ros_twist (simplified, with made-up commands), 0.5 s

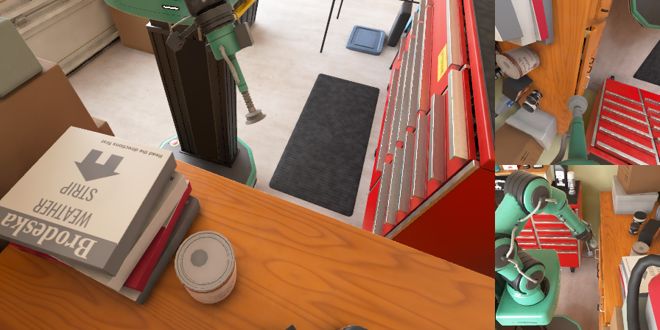R 312 366 981, 27 51 -82, -91 -14 -39, 40. Camera 685 477 1358, -56 -19 -81, -34 94 1

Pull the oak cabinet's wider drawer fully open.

twist: {linear: {x: -0.011, y: 0.101, z: 0.001}, angular: {x: 0.40, y: 0.08, z: -0.43}}
gripper: {position: 0.040}
